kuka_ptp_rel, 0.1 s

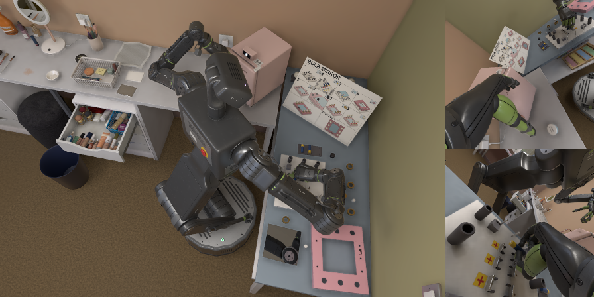R joints 51 65 -84 94 129 -71 -129, 304 -242 46, 1 36 -93, -66 70 27, 2, tips 18 35 106, 19 58 108, 7 44 63, -10 43 56, -22 42 51. L joints -16 57 57 138 101 -101 -7, 259 342 309, -1 0 -100, -78 63 0, 96, tips 15 12 123, 21 -106 124, 4 -106 125, -13 -107 122, -28 -104 102. Torso joints 444. Base. Camera -333 -567 1441, 27 41 -87, 83 -56 0

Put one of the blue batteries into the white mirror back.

R: PTP_REL {A1 -0.40, A2 -0.28, A3 -0.03, A4 -0.46, A5 -0.08, A6 0.18, A7 -0.42}
R: GRIP(0.0)
R: SET_thumb({thumb_x 0.0, thumb_y -1.5, thumb_z 0.5})
R: SET_index({index_x -0.5, index_y 1.0, index_z 0.5})
R: SET_middle({middle_x 0.0, middle_y -0.4, middle_z 1.0})
R: SET_little({little_x 0.3, little_y -0.5, little_z 1.0})
